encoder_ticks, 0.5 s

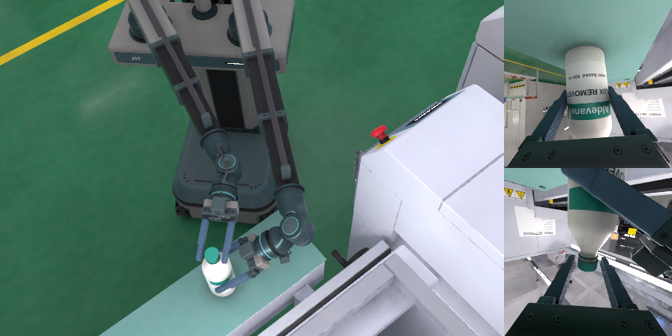R joints -33 159 160 -90 -32 90, 892 227 1109, 100 2 0, -2 100 0, 47. L joints 18 199 191 61 -84 -87, 890 222 995, 36 -80 -48, 91 41 0, 69. Torso joints 621. Camera 1350 493 2229, -53 -16 -84, -15 98 -9
1671,159,160,1022,1682,3075,47,2250,199,191,2745,1087,1056,69,621

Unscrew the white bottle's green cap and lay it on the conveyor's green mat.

1672,158,160,1023,1684,3074,0,2251,199,191,2745,1087,1055,59,621
